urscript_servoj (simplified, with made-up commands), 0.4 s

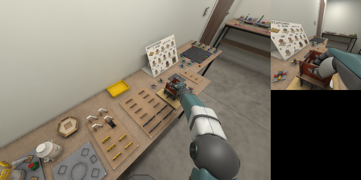R joints -76 57 65 4 46, 222 792 117, -32 50 -81, 75 65 10, 0, tips 16 41 124, 24 53 125, 6 52 124. Torso joints 643. Base. Head 91 50. Camera -61 249 732, -1 64 -77, 100 1 0
servoj([-1.3256, 0.9972, 1.1332, 0.0629, 0.7959])
rq_move(255)
set_thumb([0.016, 0.041, 0.124])
set_index([0.024, 0.053, 0.125])
set_middle([0.006, 0.052, 0.124])
set_torso([0.643])
set_base([0.000, 0.000, 0.0000])
set_head([1.5806, 0.8740])

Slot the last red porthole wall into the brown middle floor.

servoj([-1.3258, 0.9998, 1.1298, 0.0687, 0.7945])
rq_move(245)
set_thumb([0.016, 0.036, 0.124])
set_index([0.023, 0.058, 0.125])
set_middle([0.006, 0.057, 0.125])
set_base([0.000, 0.000, 0.0001])
set_head([1.5787, 0.8740])
